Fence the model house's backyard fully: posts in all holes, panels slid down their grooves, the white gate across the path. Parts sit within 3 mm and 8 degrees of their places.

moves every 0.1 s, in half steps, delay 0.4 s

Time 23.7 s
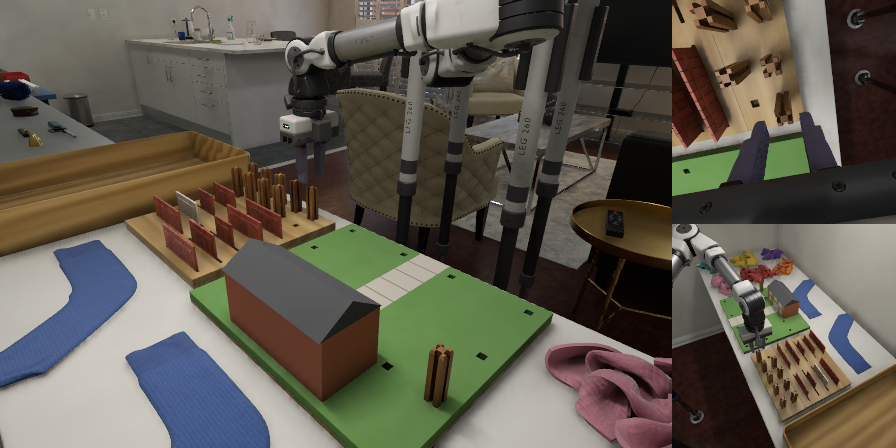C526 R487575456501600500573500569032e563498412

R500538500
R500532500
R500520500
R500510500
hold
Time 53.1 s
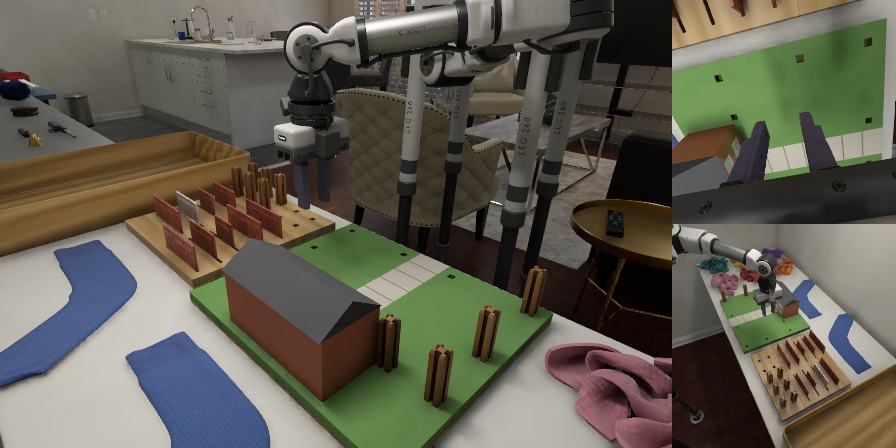C526 R490569412501600500573500569032e580498414

R448504601
R446504601
R448504601
R451504597
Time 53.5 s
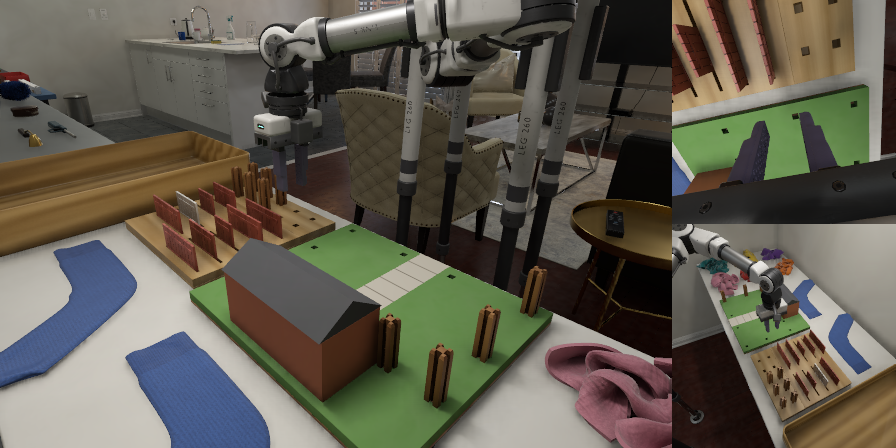C526 R479570433501600500573500569032e567496412

R454506585
R462514570
R474520549
R487522529
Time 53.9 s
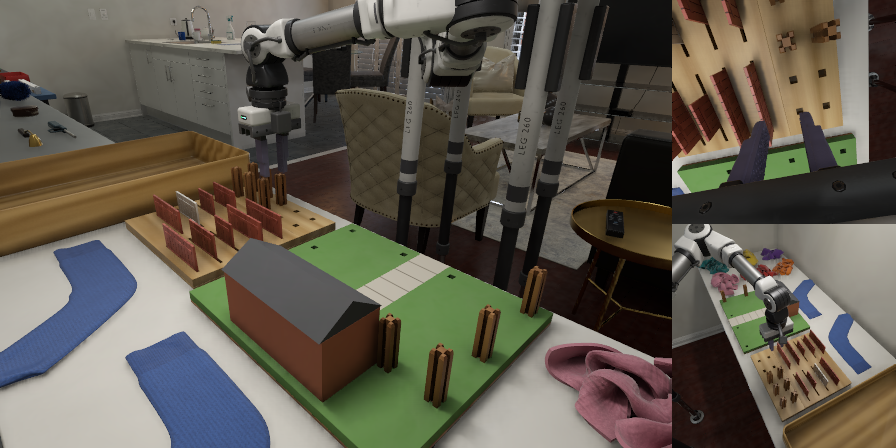C526 R469570452501600499573500569032e548495413

R495516511
R498508502
hold
R500500500
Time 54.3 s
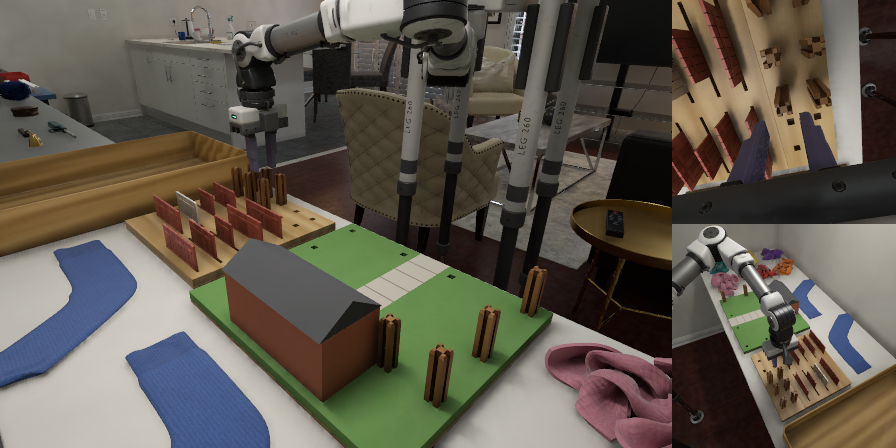C526 R461574467501600500573500569032e533496417

hold
R500504500
R500516500
R498528500
R498536500
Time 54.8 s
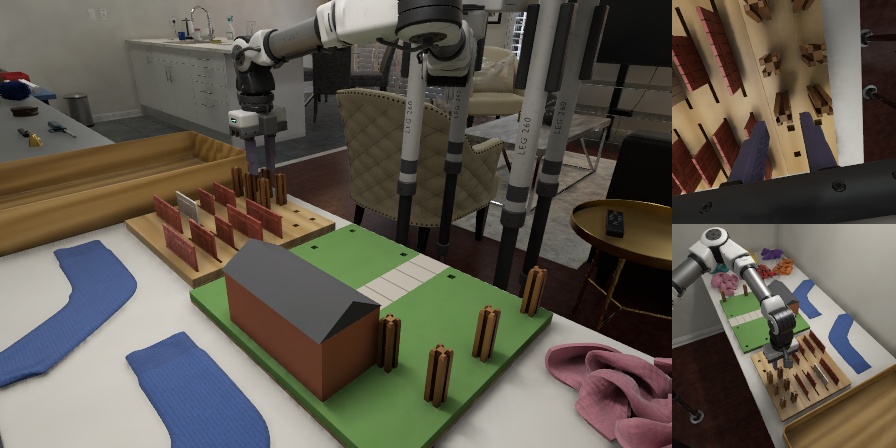C526 R460575468501600500573500569032e531497417

R500538500
R500528500
R500518500
R500506500500500502500
